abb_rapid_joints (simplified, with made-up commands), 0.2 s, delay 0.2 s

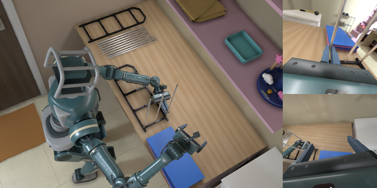R joints 111 75 -69 87 -76 77 -9, 513 -413 447, 74 36 -57, 44 -90 0, 110. L joints 45 4 -40 57 -73 59 -81, 552 -111 77, 3 -99 -17, -100 -3 0, 7. Torso joints 309. Base. Camera 8 -785 1728, 23 44 -87, 94 -32 8
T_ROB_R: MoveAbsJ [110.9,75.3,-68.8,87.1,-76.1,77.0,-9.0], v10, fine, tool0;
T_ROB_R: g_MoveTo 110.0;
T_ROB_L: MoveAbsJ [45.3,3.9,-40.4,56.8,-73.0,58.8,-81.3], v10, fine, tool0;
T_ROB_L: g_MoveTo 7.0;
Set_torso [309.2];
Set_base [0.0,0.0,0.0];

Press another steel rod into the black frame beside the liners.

T_ROB_R: MoveAbsJ [110.8,75.2,-68.8,86.9,-76.1,77.0,-9.0], v10, fine, tool0;
T_ROB_L: MoveAbsJ [45.1,3.7,-40.5,55.7,-73.1,59.0,-82.3], v30, fine, tool0;
T_ROB_L: g_MoveTo 0.1;
